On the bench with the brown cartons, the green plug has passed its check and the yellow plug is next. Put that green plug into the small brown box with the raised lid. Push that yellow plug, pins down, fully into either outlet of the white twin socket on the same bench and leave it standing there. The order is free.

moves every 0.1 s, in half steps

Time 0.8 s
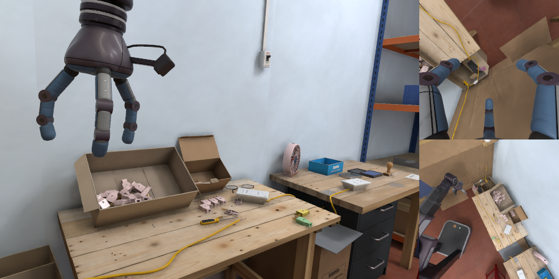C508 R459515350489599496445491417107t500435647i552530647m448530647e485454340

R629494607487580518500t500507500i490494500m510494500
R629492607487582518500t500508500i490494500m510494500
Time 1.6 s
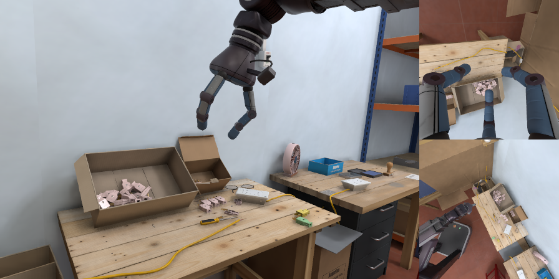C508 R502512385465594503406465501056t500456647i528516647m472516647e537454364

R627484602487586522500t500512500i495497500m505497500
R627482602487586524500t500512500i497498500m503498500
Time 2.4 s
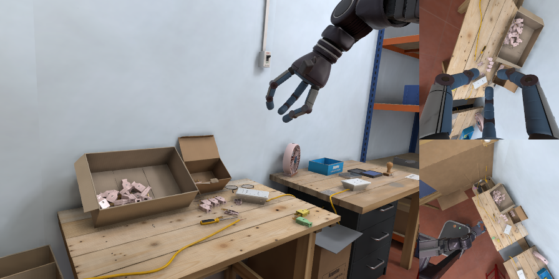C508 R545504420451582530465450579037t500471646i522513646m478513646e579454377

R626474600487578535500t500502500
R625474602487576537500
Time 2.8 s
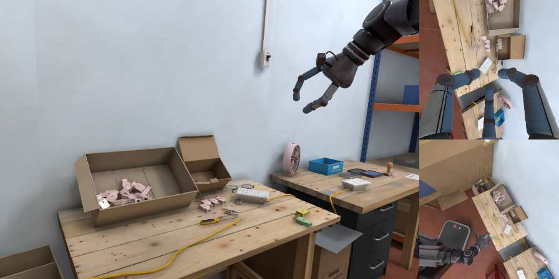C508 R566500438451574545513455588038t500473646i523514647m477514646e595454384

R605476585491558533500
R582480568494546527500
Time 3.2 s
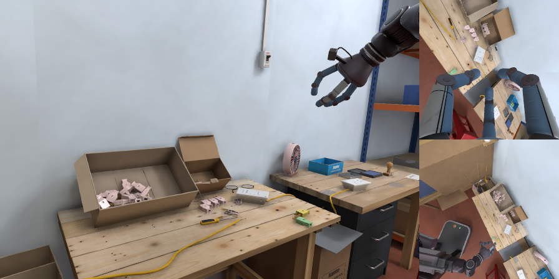C508 R580496449453569555542462583038t500473646i523513646m477513646e607454390

R518494515499510506500
R507498507
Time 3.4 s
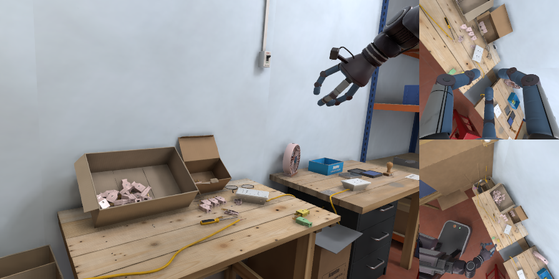C508 R581496450453568556545463582038t500473646i523513646m477513646e608454390

hold
hold
hold
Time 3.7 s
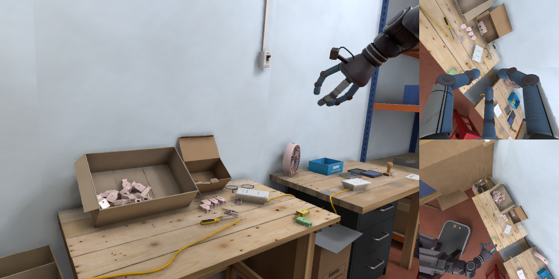C508 R581496450453568556545463582038t500473646i523513646m477513646e609454391

hold
R500504500
R500510500e500512500
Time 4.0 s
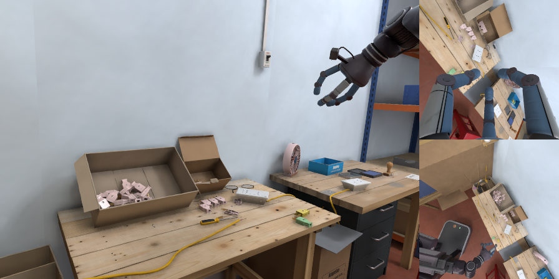C508 R581496450453568556545463582038t500473646i523513646m477513646e609454391

R500520500e500520500
R500530500e500530500
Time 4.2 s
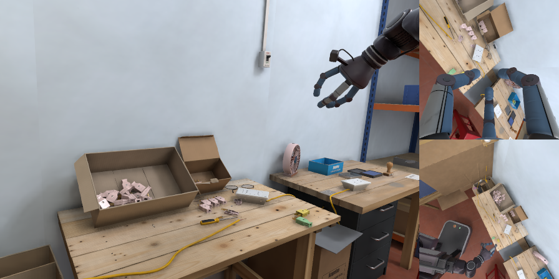C508 R581498450453568556545463582038t500473646i523513646m477513646e609455391

R500540500e500540500
R500548500e500548500
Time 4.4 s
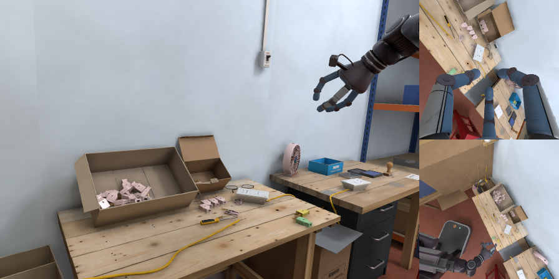C508 R581501450453568556545463582038t500473646i523513646m477513646e609458391

R500556500e500552500
R500564500e498556502
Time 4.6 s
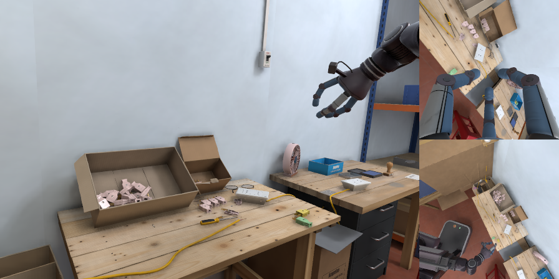C508 R581506450453568556545463582038t500473646i523513646m477513646e609463391

R500570500e495558505
R500570500e497558504
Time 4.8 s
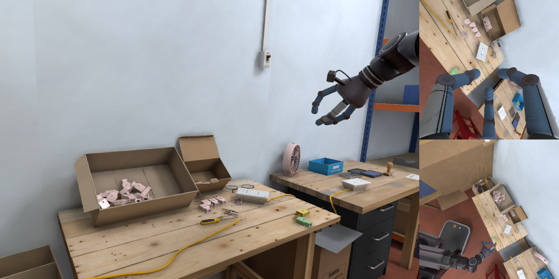C508 R581512450454569556544464582038t500473646i523513646m477513646e608468391

R500568500e498558502
R500566500e498558502
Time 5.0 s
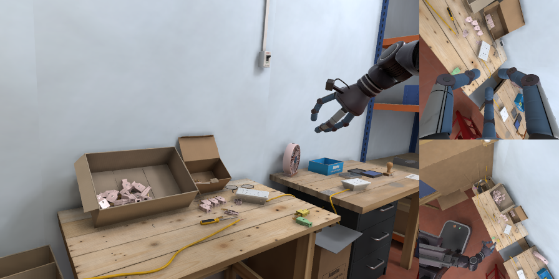C508 R581517450454570555544464582038t500473646i523513646m477513646e608473391

R500564500e500558500
R500564500e500558500
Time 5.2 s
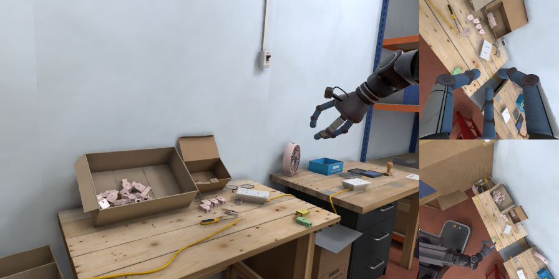C508 R581522450454570555544464582038t500473646i523513646m477513646e608478391

R500564500e500558500
R500564500e500558500
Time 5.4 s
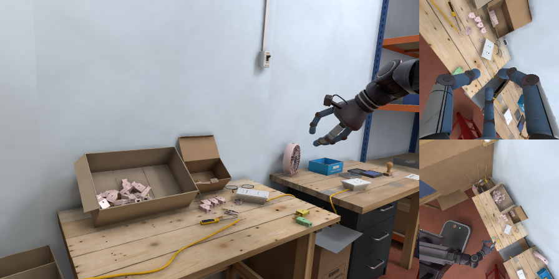C508 R581527450454570555544464582038t500473646i523513646m477513646e608483391

R500564500e500558500
R500564500e500558500
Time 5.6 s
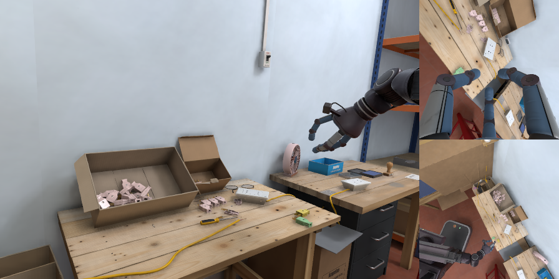C508 R581532450454570555544464582038t500473646i523513646m477513646e608488391

R500564500e500558500
R500566500e500558500
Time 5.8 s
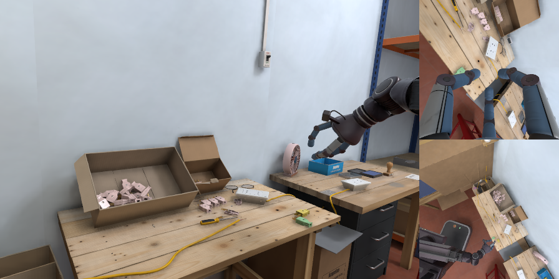C508 R581537450454569555544464582038t500473646i523513646m477513646e608493391

R500566500e500558500
R500566500e498558500
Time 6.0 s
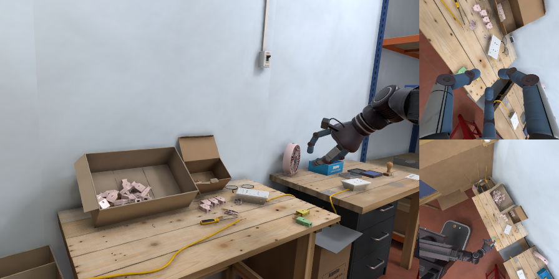C508 R581542450454570555544464582038t500473646i523513646m477513646e608498391

R500566500e500558500
R500566500e500558500
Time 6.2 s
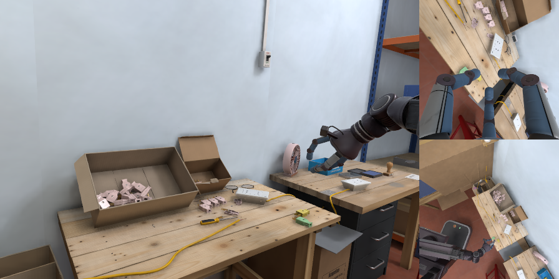C508 R581547450454570555544464582038t500473646i523513646m477513646e608503391

R500564500e500558500
R500564500e500558500
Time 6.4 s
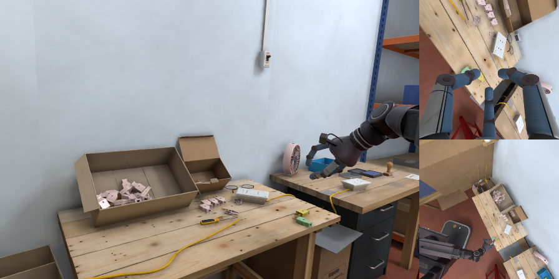C508 R581552450454570555544464582038t500473646i523513646m477513646e608508391

R500564500e500558500
R500566500e500558500
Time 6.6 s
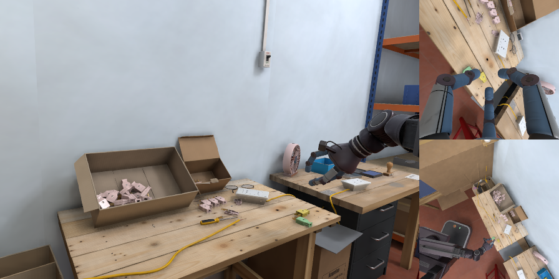C508 R581557450454570555544464582038t500473646i523513646m477513646e608513391

R500564500e500558500
R500564500e500558500
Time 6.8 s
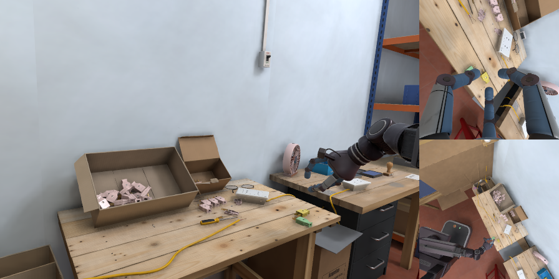C508 R581562450454570555544464582038t500473646i523513646m477513646e608518391

R500564500e500558500
R500564500e500558500
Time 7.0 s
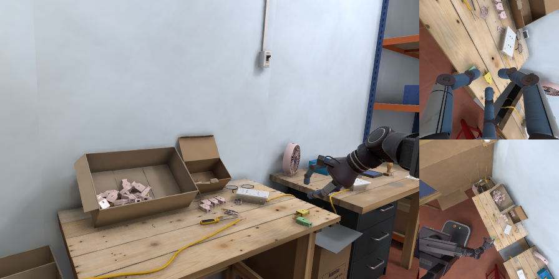C508 R581567450454570555544464582038t500473646i523513646m477513646e608523391

R500564500e500558500
R500564500e500558500
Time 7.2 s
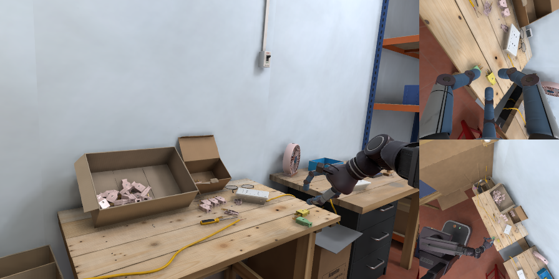C508 R581572450454570555544464582038t500473646i523513646m477513646e608528391

R500564500e500558500
R500560500e500558498
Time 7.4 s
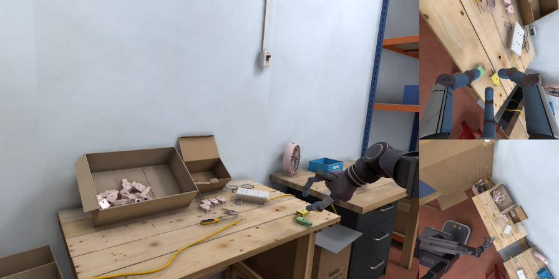C508 R581577450454569555544464582038t500473646i523513646m477513646e608533391

R500554500e503558496
R500544500e503550494
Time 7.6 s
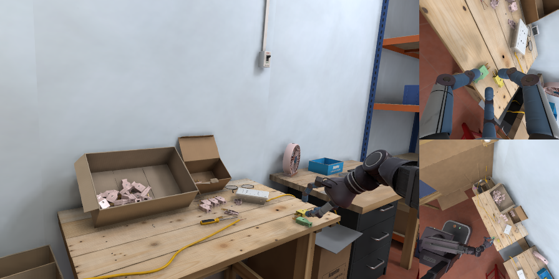C508 R581581450454569556545463582038t500473646i523513646m477513646e608538391

R500534500e503538496
R500522500e500522498
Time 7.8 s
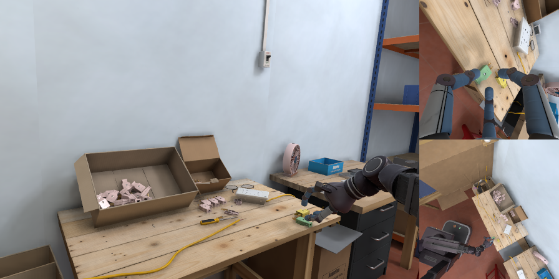C508 R581584450453568556545463582038t500473646i523513646m477513646e609541391

hold
hold
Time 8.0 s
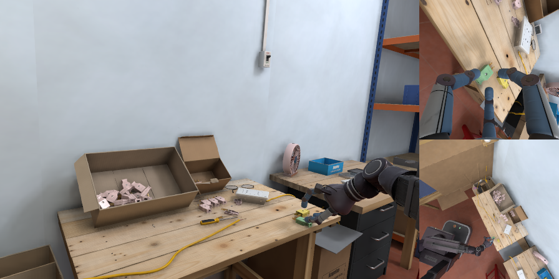C508 R581585450453568556545463582038t500473646i523513646m477513646e609543391

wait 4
R497502504498502500500
R495506507496502497500
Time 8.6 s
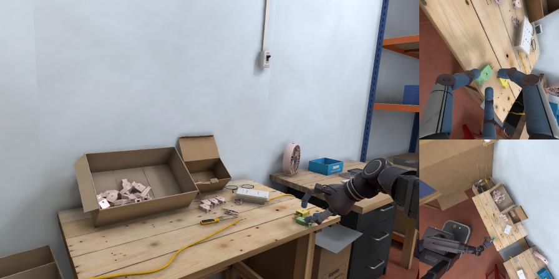C508 R581585450454568556545463582038t500473646i523513646m477513646e609543391

R492514511493502495500
R492522511489500490500
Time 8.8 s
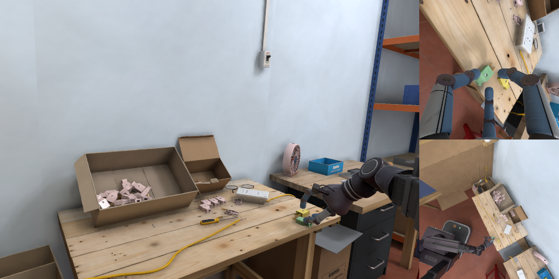C508 R581586452455570555545465582038t500473646i523513646m477513646e608543392

R495526509486500488500
R495526505486500488500
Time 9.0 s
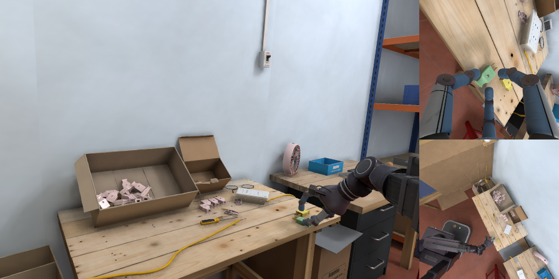C508 R580589452458574552544467584038t500473646i523513646m477513646e606543395

R497520504489500490500
R500512502493500495500
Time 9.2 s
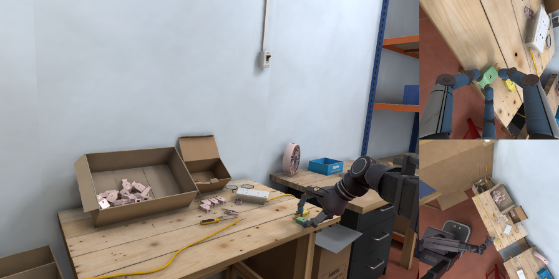C508 R580590452460577549543468585038t500473646i523513646m477513646e605543397

R500506500496500497500
hold
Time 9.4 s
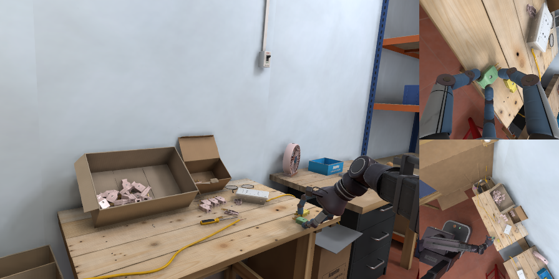C508 R580591452460578549543469585038t500473646i523513646m477513646e604543398

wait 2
R500502500t500502500i498499500m502499500
R500502500498500500500t500504500i496498500m504498500
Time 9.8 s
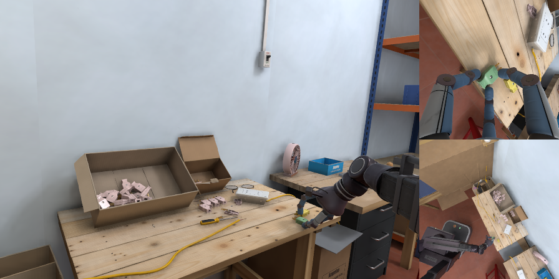C508 R580591452460578548543469585038t500474646i523513646m477513646e604543398

Rt500504500
R500502502498500498500t500504500i496498500m504498500
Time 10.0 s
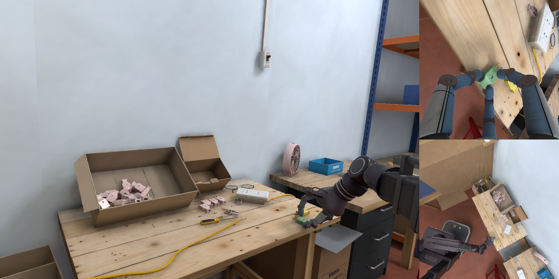C508 R580591452460578548543469585031t500477646i521512646m479512646e604543398

Rt500504500i496498500m504498500
R498504502498500498500t500504500i496498500m504498500
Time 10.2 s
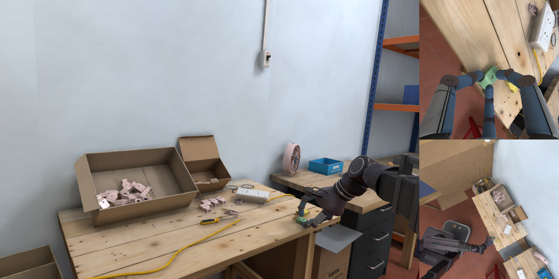C508 R580591452461579548542469585028t500479646i519511646m481511646e604543398

Rt500504500i496497500m504497500
R500502500t500504500i496497500m504497500
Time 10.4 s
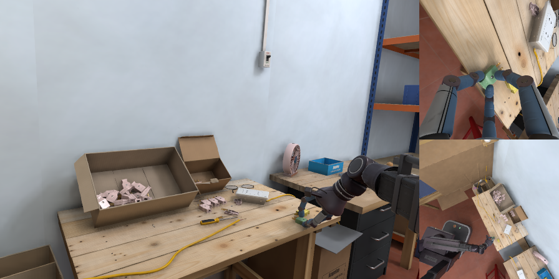C508 R580592453461579547542470585022t500482646i516510647m483510647e604543398

Rt500498500i496497500m499500500
R500502500i496498500
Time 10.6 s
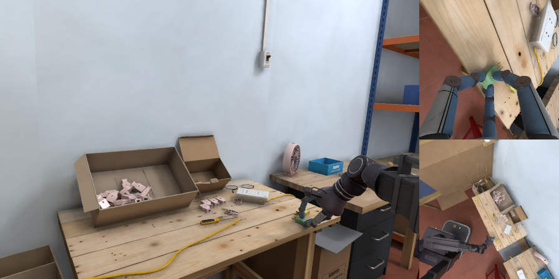C508 R580592452461579547542470585019t500483646i514508647m484510647e604543398

R500502500i495498500
Ri495498500
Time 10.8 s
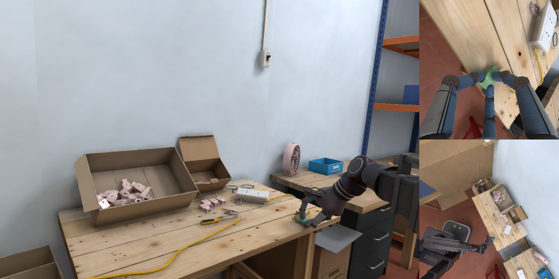C508 R580592453461579547542470585019t500482646i512507647m483511647e604543399

Ri499499499m501498499
Rt500504499i493496496m507495497
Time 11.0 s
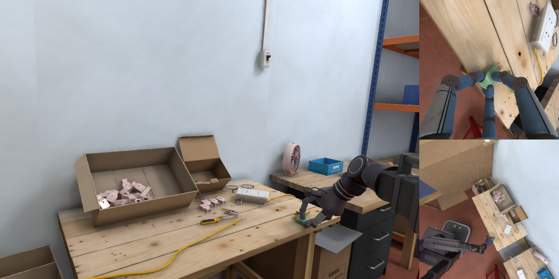C508 R580592452461579547542470585019t500481646i512507647m483511647e604543398

hold
Ri493496496m508495497
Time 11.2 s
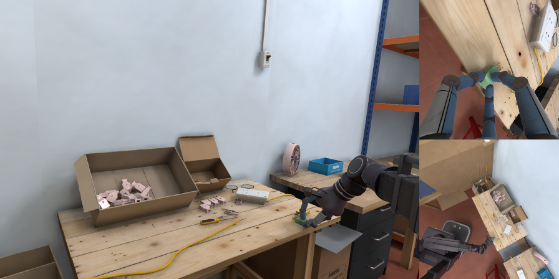C508 R580592452461579547542470585016t500481646i510506646m484509646e604543398

Rt500505498i493496496m508495496
Rt500506497i493496496m509494495
R500498500t500507497i492495496m510494495
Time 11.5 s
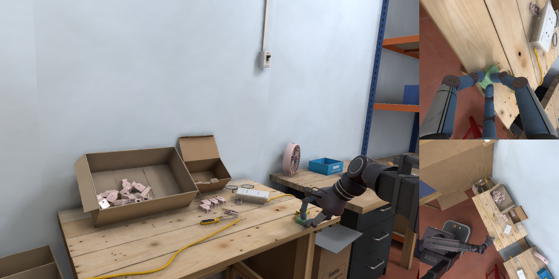C508 R580592452461579547542470585016t500482646i510506645m485509646e604543398

R500484500t500508496i491495495m511493494e500482502
R500464500i490494495e500466500
